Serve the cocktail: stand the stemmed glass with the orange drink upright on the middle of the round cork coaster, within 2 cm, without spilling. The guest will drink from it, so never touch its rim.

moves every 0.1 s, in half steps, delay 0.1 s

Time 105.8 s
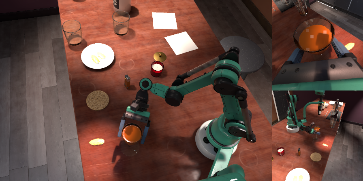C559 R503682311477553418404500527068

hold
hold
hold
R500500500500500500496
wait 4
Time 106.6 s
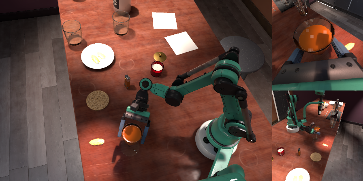C559 R503682311477553418404500527064

R500500500500500500496
hold
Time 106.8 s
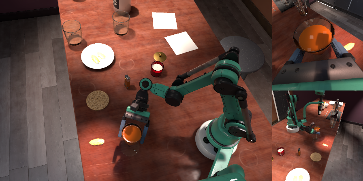C559 R503682311477553418404500527060

R500500500500500500496
hold
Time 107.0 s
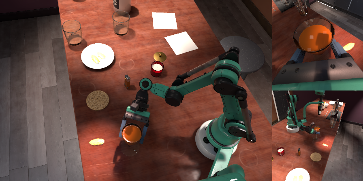C559 R503682311477553418404500527056

R500500500500500500496
hold
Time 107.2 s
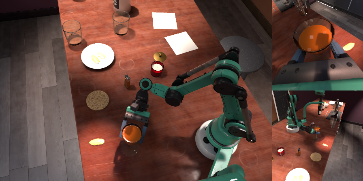C559 R503682311477553418404500527053

R500500500500500500496
hold
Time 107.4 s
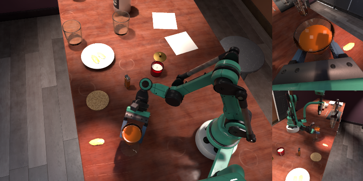C559 R503682311477553418404500527053

hold
R500496500
R500488500
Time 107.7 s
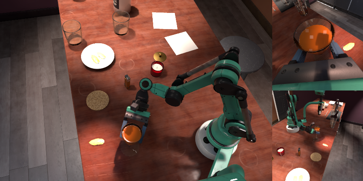C559 R503682311477553418404500527053

R497478503500502500500
R495470507
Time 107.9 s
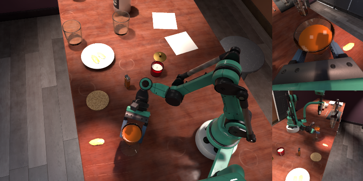C559 R503681311477553418404500527053

R490470516500504500500
R482474526500506500500
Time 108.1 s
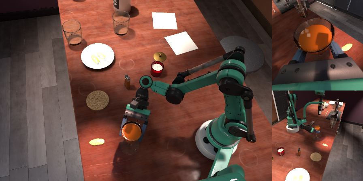C559 R503678312477553418404500528053

R472482538500508500500
R464492550500510500500
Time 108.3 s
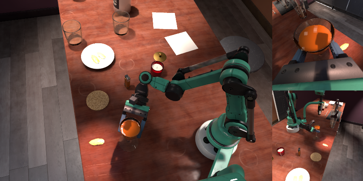C559 R501675314475553419404500529053

R456498559500512500500
R449500567500514500500
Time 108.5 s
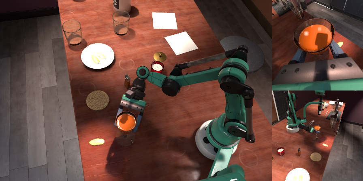C559 R498674319472553420405500533053

R448500571500516500500
R449500573500516500500
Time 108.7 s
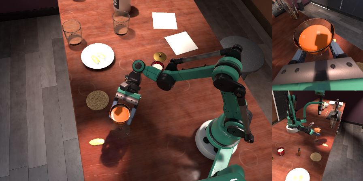C559 R492674326469553421407500537053

R448500571500516500500
R446500572500516500500
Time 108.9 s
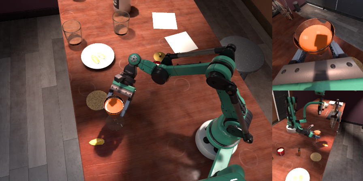C559 R487674334464553423409500542053

R449500570500514503500
R451500566500514503500
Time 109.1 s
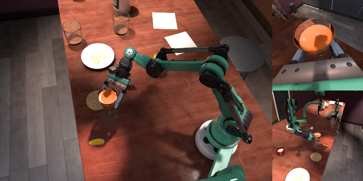C559 R481674342460553425412501548053

R456502559500514500500
R462504551500512500500
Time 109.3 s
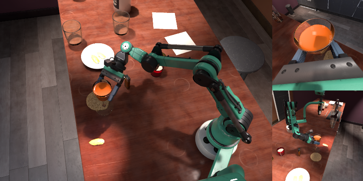C559 R476674349456553427414500552053

R470506542500510500500
R479508528
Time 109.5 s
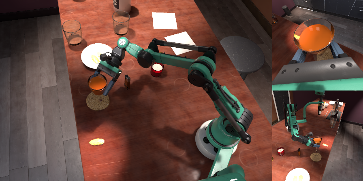C559 R472675354453553429417500556053

R487510516500504500500
R494506508
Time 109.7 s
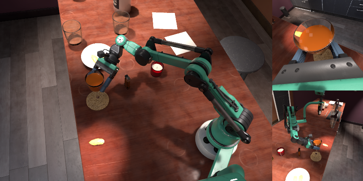C559 R469676358451553431418500558053

R498502504
hold
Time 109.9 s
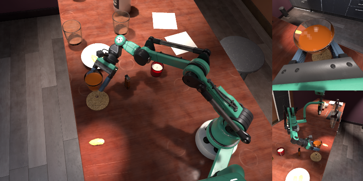C559 R468677359450553431419500558053

R500500500
hold
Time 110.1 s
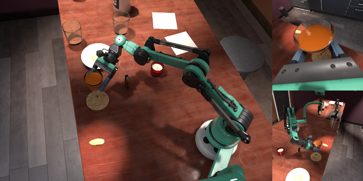C559 R468677359450553431419500558053

hold
R500504500
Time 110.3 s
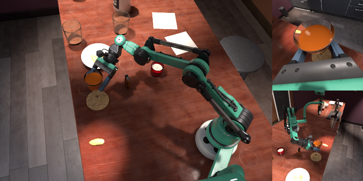C559 R468677359450553431419500558053

R500510500
R500514500
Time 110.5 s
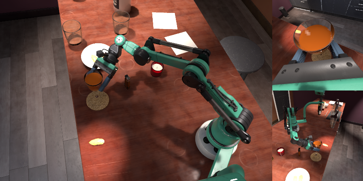C559 R468677359451553431419500558053

R500512500
R500510500
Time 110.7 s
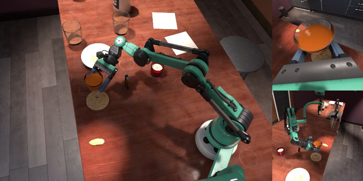C559 R468679359451553431419500558053

R500508500
R501506502
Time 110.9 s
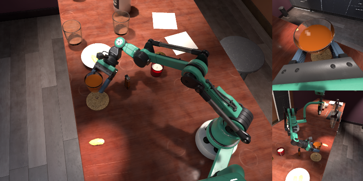C559 R468680359451553431419500558053

R501504502
hold
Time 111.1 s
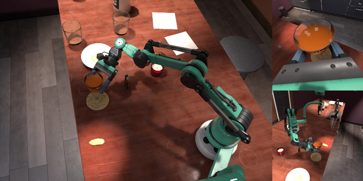C559 R468680359450552431419500558053

R500504500502500499523
hold
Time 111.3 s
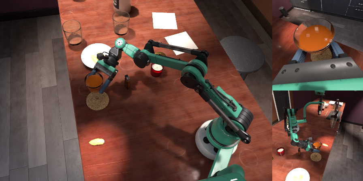C559 R468680359450553431419500558053

hold
hold
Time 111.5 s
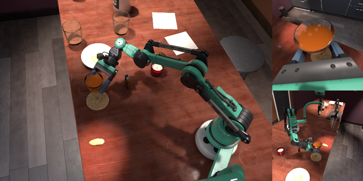C559 R468680359450553431419500558053

hold
hold
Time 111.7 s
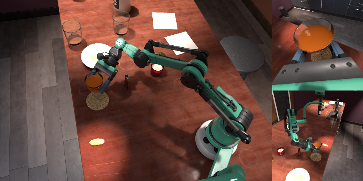C559 R468680359450553431419500558053

R500502500
hold
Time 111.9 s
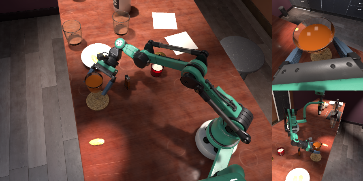C559 R468681359451553431419500558076

R501500502
R506496510
